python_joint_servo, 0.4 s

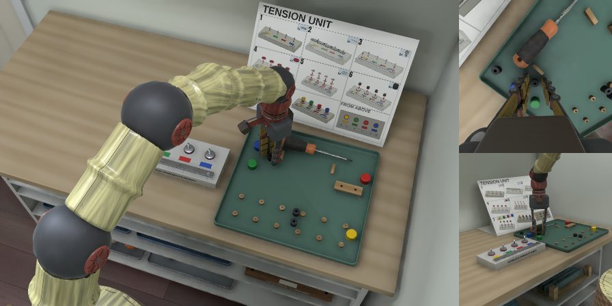R joints 1 28 28 74 0 50 25, 697 -12 27, 0 0 -100, -44 -90 0, 28. Torso joints 141. Camera 35 -401 1153, 44 35 -83, 60 -80 -3
arm.servo_j([0.019, 0.495, 0.481, 1.284, -0.001, 0.871, 0.432])
arm.gripper.move(0.028)
torso.move(0.141)

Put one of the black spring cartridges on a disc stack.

arm.servo_j([0.019, 0.496, 0.480, 1.283, -0.002, 0.873, 0.433])
arm.gripper.move(0.010)
